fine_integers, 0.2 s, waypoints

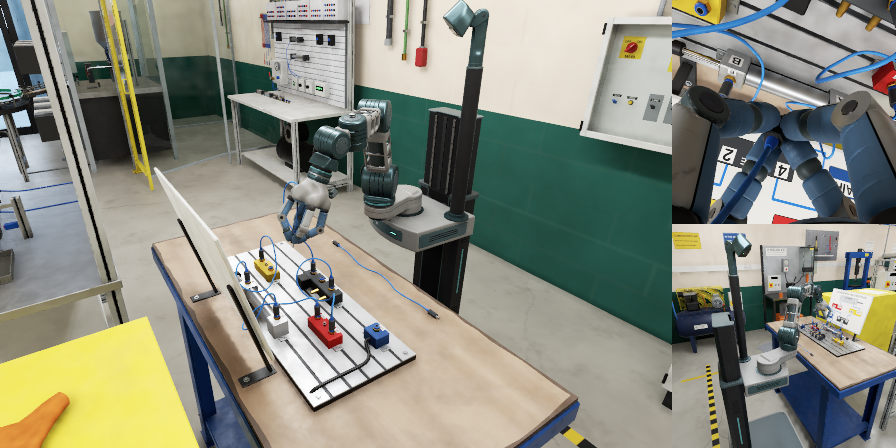R 652 293 193, 44 3 -90, 30 94 18, 7, tips 0 -17 154, 10 0 152, 0 9 152, -15 0 154. Base. Camera 1052 1200 706, -45 -78 -43, -87 50 -1
65164,29262,19278,4708,26477,1557,713,0,-1718,15445,986,0,15186,0,895,15196,-1451,0,15410,0,0,0

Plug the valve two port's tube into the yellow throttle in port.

68216,19683,14553,2687,26544,-3691,0,0,1365,13248,-2777,0,11695,0,-2870,11610,2825,0,11513,0,0,1
